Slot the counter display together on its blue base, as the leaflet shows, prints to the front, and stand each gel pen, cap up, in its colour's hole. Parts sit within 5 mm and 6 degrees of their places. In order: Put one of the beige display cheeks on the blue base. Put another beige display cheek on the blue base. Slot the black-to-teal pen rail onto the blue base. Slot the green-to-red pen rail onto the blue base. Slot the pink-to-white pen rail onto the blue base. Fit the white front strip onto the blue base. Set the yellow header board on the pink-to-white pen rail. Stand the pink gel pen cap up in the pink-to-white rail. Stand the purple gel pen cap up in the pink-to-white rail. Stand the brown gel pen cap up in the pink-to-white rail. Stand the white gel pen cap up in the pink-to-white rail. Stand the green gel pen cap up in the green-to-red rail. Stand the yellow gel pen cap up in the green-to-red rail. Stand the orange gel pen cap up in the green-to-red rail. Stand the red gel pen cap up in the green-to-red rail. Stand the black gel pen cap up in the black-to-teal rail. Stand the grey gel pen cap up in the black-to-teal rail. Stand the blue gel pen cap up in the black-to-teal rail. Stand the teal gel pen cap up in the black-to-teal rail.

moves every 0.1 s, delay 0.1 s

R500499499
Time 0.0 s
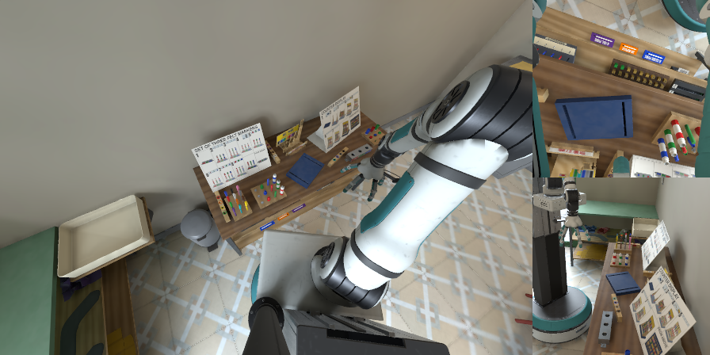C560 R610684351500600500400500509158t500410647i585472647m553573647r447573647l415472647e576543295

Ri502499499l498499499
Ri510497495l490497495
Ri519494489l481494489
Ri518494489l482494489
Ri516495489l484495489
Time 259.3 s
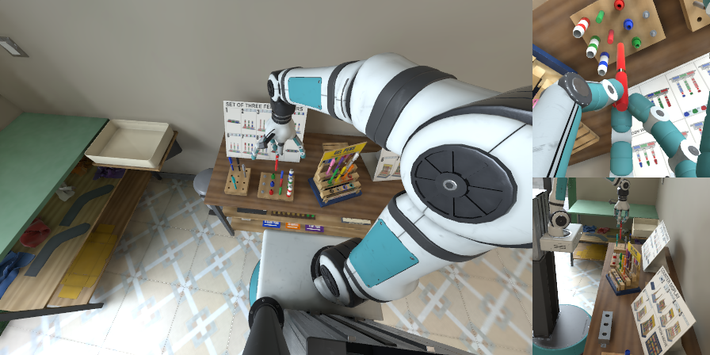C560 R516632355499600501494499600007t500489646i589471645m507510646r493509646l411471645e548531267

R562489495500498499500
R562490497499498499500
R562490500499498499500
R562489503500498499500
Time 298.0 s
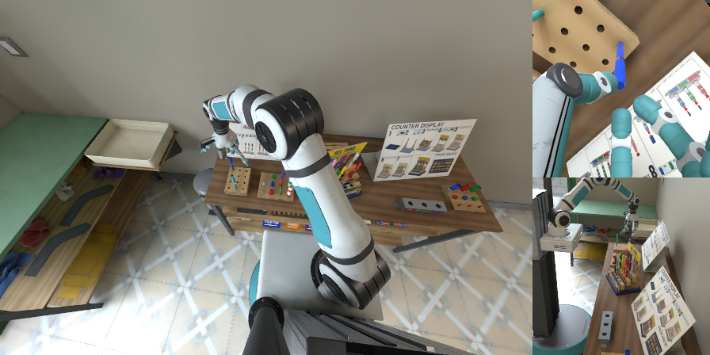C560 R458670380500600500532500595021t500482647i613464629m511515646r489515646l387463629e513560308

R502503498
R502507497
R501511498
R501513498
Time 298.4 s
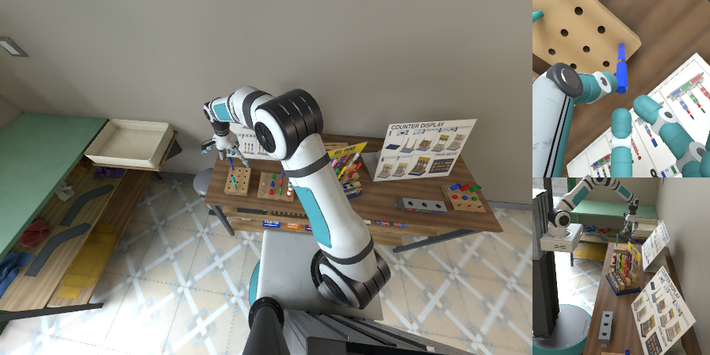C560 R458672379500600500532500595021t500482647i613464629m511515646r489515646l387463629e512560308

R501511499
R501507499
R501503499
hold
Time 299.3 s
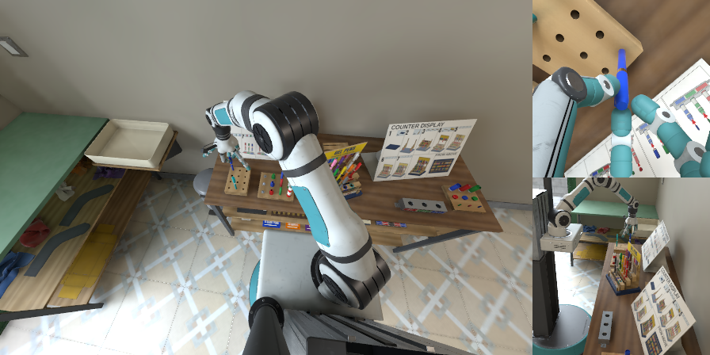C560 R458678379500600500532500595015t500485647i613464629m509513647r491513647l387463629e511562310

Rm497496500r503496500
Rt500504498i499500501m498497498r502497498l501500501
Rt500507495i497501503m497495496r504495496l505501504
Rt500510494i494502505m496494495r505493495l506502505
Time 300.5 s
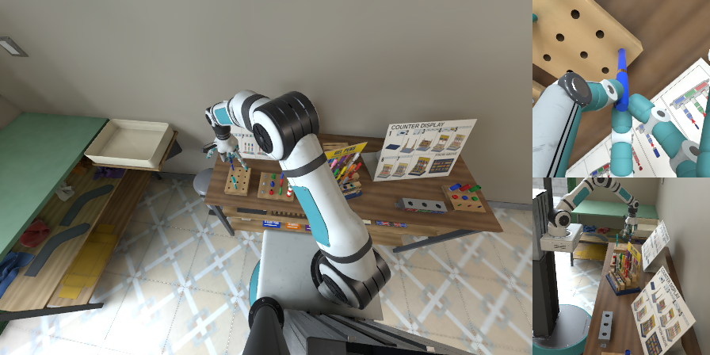C560 R458677379500600500532500595007t500489646i599468640m507510646r493510646l402468641e511562309

R501476498
R503473498500501501500
R507474496500502500500l503501501
R512476494500504500500
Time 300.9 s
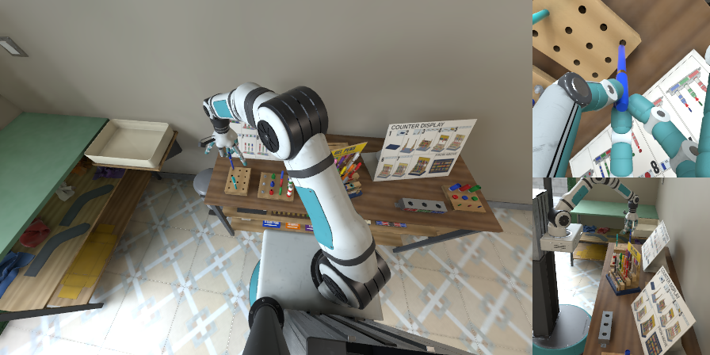C560 R459667379500600500533500594007t500489646i597469642m507510646r493510646l406470643e514558307

R517480491500507500500l503501501
R525483487500511500500l503501501
R535485481500515500500
R544485477500519500500
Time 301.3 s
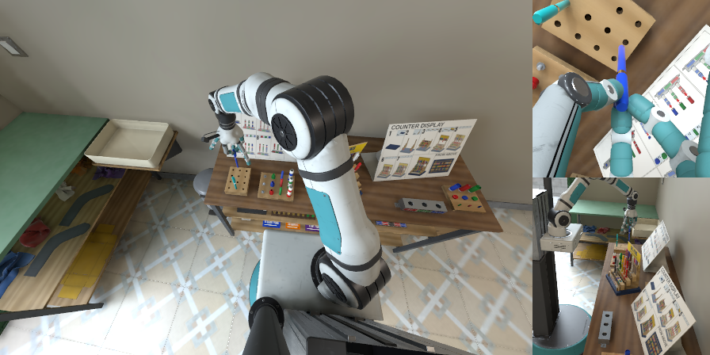C560 R468659374500600500545500589007t500489646i596469642m507510646r493510646l410471644e520550301

R551484474500521500500
R554483473499522500500
R555483474499523500500
R556483476499524499500
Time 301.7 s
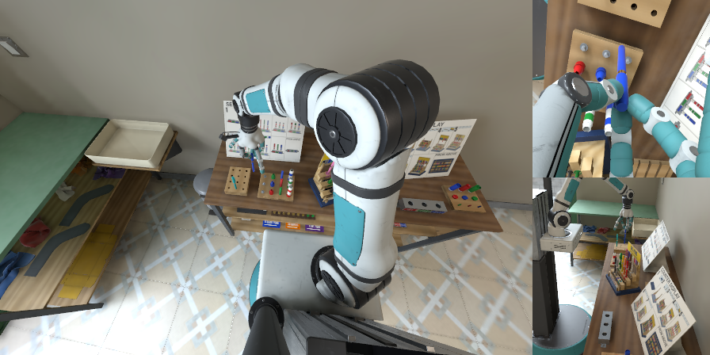C560 R490652364499600500571501570007t500489646i596469642m507510646r493510646l411471645e532539289

R557483478499524499500
R558483480500524499500
R558483482500524499500
R559482484499524499500
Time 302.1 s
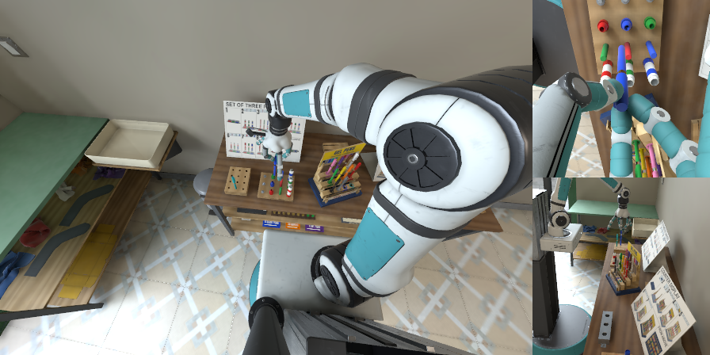C560 R514645355499600501592501540007t500489646i596469642m507510646r493510646l411471645e545532274

R560482486499525499500
R560482489499525499500
R560482492500524499500
R561483494500524499500
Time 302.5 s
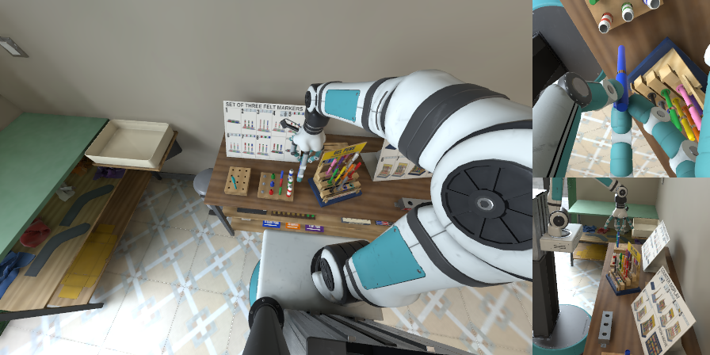C560 R540638350499600500600501503007t500489646i596469642m507510646r493510646l411471645e551530261

R561483496499525499500
R561482498499525499500
R562482501500524499500t500509494r503494496
R562483503500524499500
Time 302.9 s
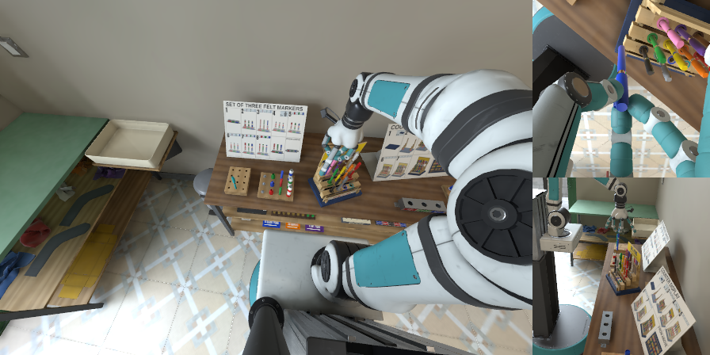C560 R563631349499600500595502470007t500489646i596469642m507510646r493510646l411471645e552530255

R562484504499525499500
R557494504499523499500
R548510503500519499500
R534523503500513499500
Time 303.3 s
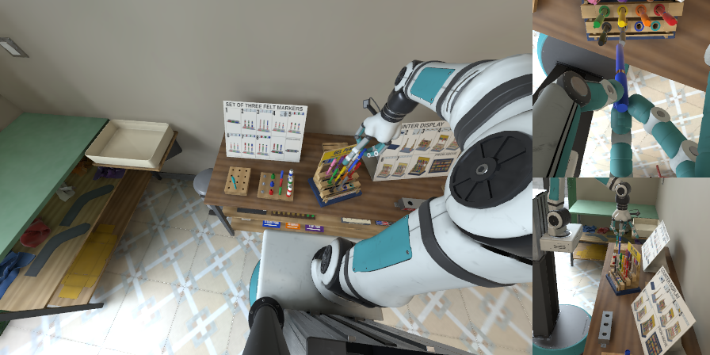C560 R591627350498600500576501435007t500489645i596469642m507510646r493510645l411471645e554530261

R518528502500506499500
R507530501
R502530499500500499500
R500531499
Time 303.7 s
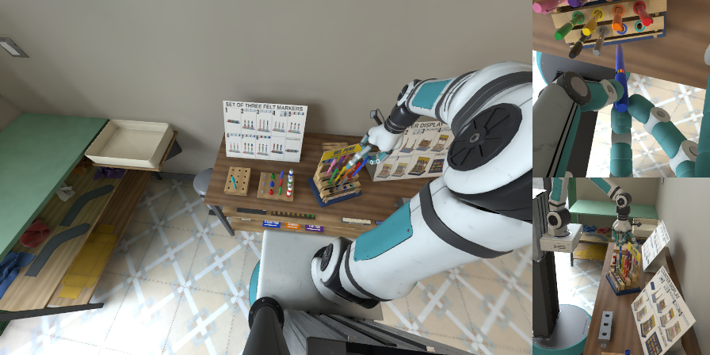C560 R597639351499600500570501429007t500489645i596469642m507510646r493510645l411471645e558531268

R500530500
R500530500
R500530499
R500527499
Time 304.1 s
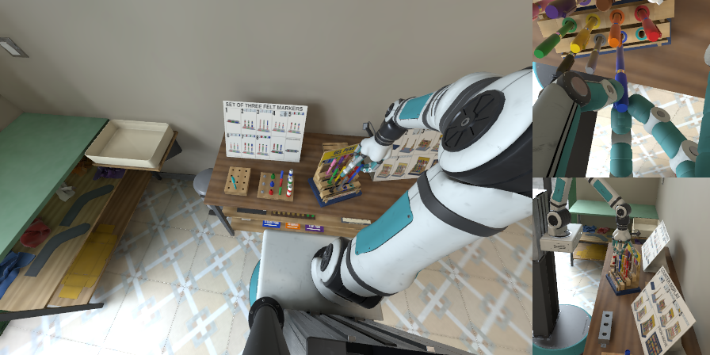C560 R597653351499600500570500429007t500489645i596469642m507510646r493510645l411471645e561532275

R500520499
R500512499
hold
hold
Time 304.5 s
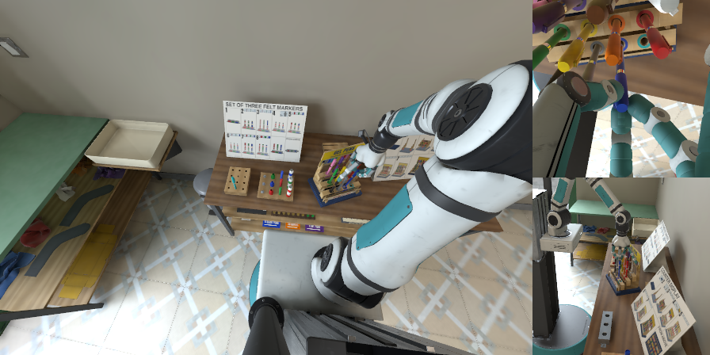C560 R597661351499600500571501429007t500489645i596469642m507510646r493510645l411471645e564534280

Rt500509495m497492495
hold
R500500498500501499500
R499500498500501497500
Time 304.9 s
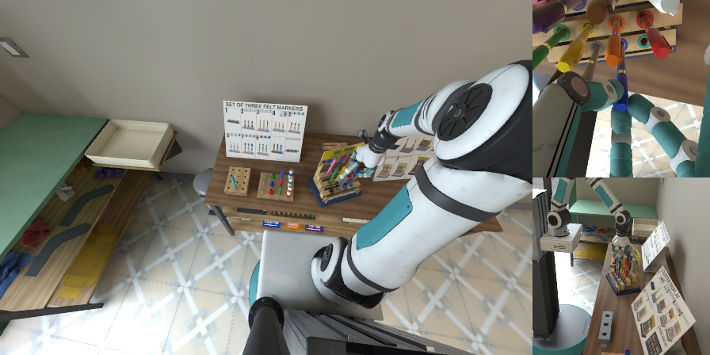C560 R597661351500600500570500429007t500489646i596469642m507510645r493510645l411471645e564534280

R498501498500500497500
R499502499500500498500
R500504499
R500505499
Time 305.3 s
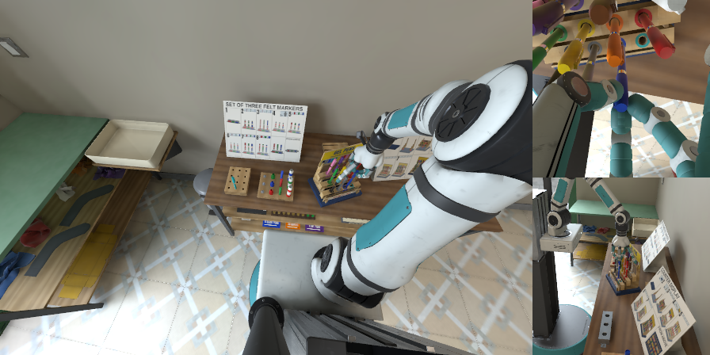C560 R597662351503600500570498429007t500489646i596469642m507510645r493510645l411471645e563534280

R500505499
R500505498
R500499499
hold
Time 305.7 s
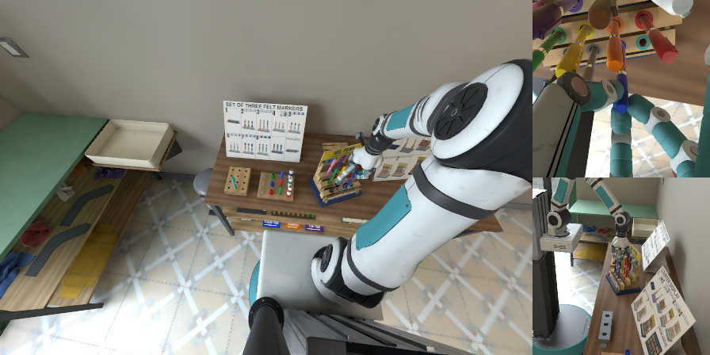C560 R597664351503600500570498428007t500489645i596469642m507509645r493509645l411471645e563534281

R501500499
hold
hold
hold
hold
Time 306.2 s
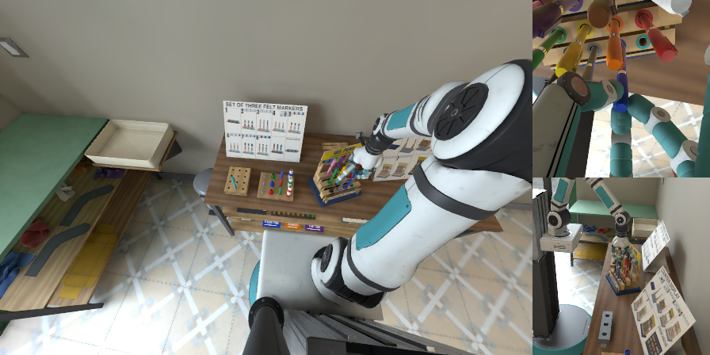C560 R597663351503600500570498428007t500489646i596469642m507509645r493510645l411471645e563534280

R500497499
R500494499
R501492499500500502500
R501493499501500504500
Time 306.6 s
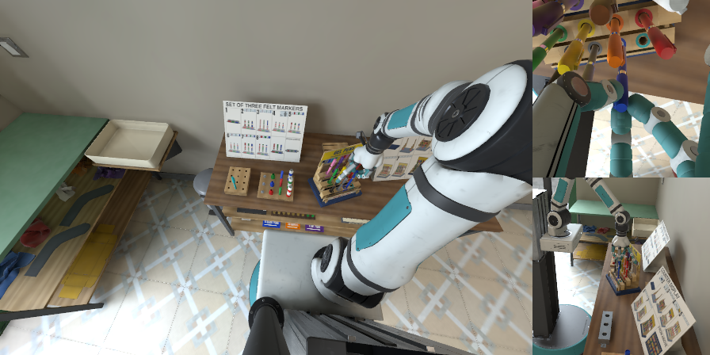C560 R597662351503600500570498429007t500489646i596469642m507509645r493510645l411471645e563534280

Rm496494496r503495497
R501498500500500501500
R500499500
hold
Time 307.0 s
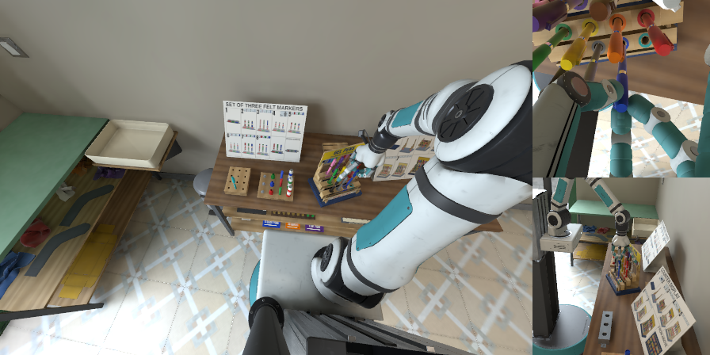C560 R597660351499600500570501428007t500489646i596469642m507510645r493510645l411471645e563534279

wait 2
R501500499
R501501499
R501503499
R500504499
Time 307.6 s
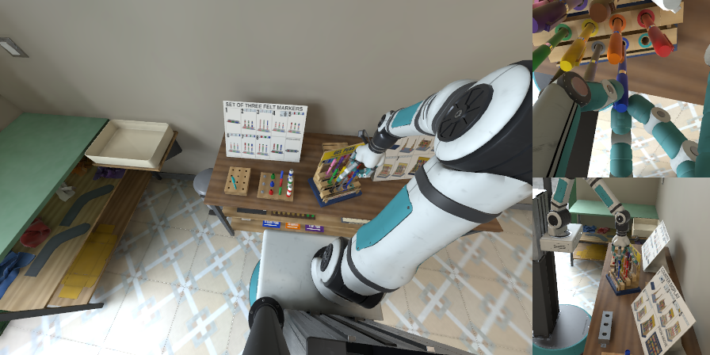C560 R597661351499600500570501428007t500489646i596469642m507510645r493510645l411471645e563534279

R500505498
R500505498
R500505499
R500505499
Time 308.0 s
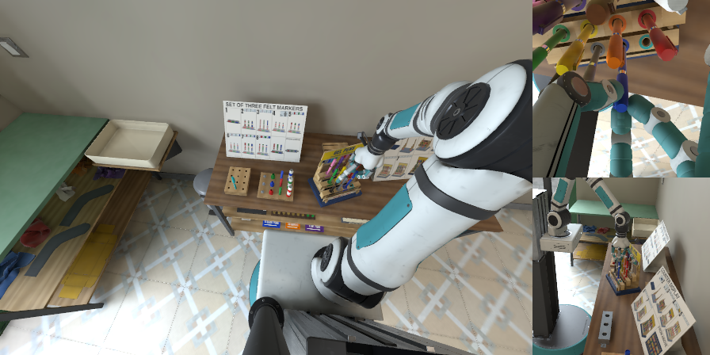C560 R597663351499600500570501428007t500489646i596469642m507510645r493510645l411471645e564534281

R501505499
R501505499
R500505499
R500505499
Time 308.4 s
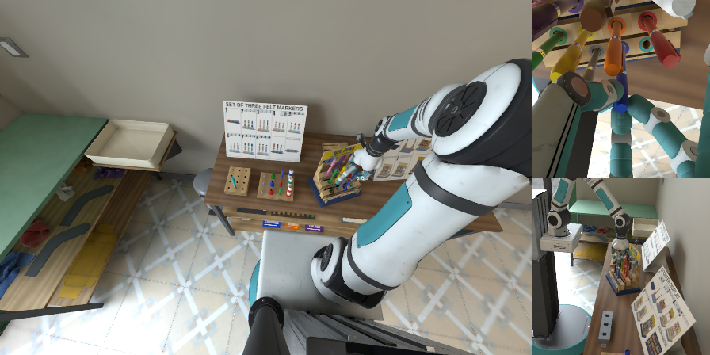C560 R597666351499600500570501428007t500489646i596469642m507510645r493510645l411471645e565535282

R500505499
R500505499
R500504499
R500504499
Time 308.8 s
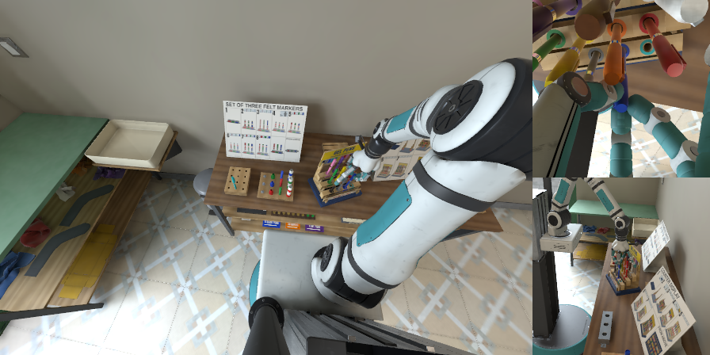C560 R597668351499600500570501428007t500489646i596469642m507510645r493510645l411471645e566536284

R500504499
hold
Rm497493497r504495497
hold
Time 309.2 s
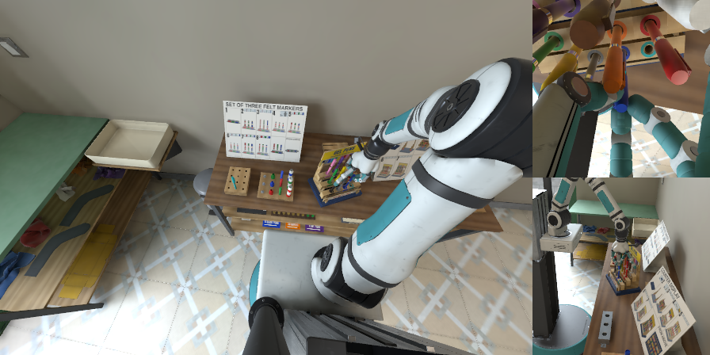C560 R597670351499600500570501428007t500489646i596469642m507510645r493510645l411471645e566536285

hold
Rt500505497m498496498r502497498
Rt500501500m500500499r500499500
Rt500499500r499500500
Rm500501500r499501500
Rt500499499m500501499
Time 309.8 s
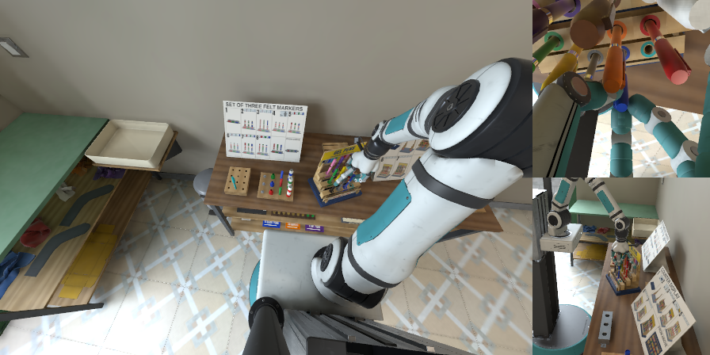C560 R597670351499600500570501428009t500488646i596469642m508511646r492511646l411471645e566536285

Rm501501500r499501500
Rt500497500i501500499m502503500r498503500l498499499
Rm502502500r499502500
Rt500497500i506498496m501501500l491497496
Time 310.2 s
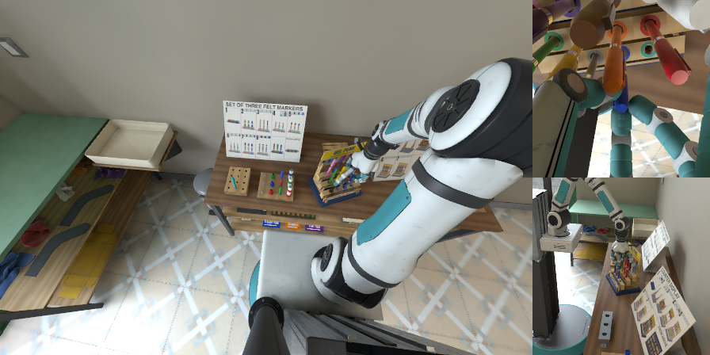C560 R597670351499600500570501428013t500487645i596469642m508512645r491512646l411471645e566536285

Rt500498501i511496492m501501501r499501501l485495491
Rt500498501i511496492l485495490
Ri509497493m501501501l488496491
Rt500499500i507498494r499501500l491497493
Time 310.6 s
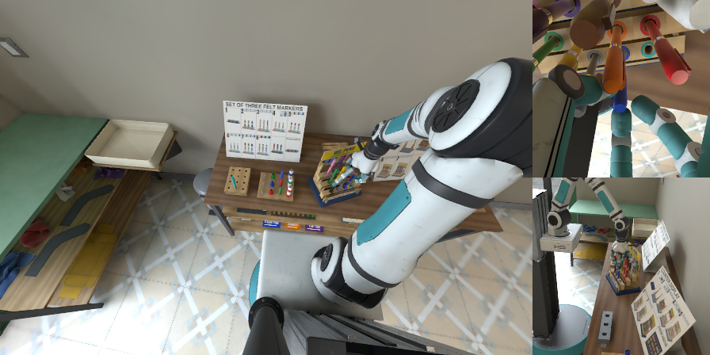C560 R597670351499600500570501428018t500483646i605466636m510514646r490514646l398467638e566536285

Rl494498495
Ri503499497l496499497
R501497499
R501491499
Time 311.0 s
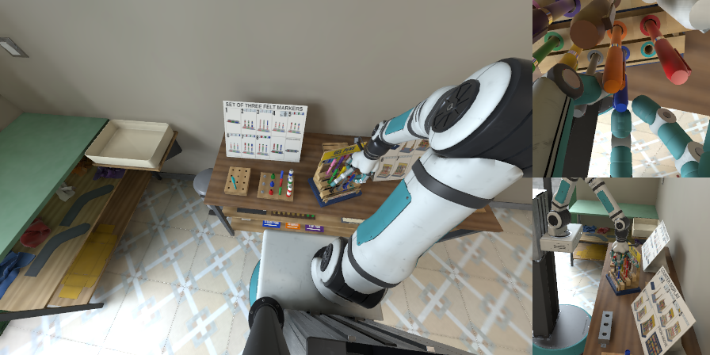C560 R597670351499600500570501428019t500482646i611464631m510514646r490514646l389464631e566536285

R500481499i502499498
R500468498i503499497
R500458499
R500454499
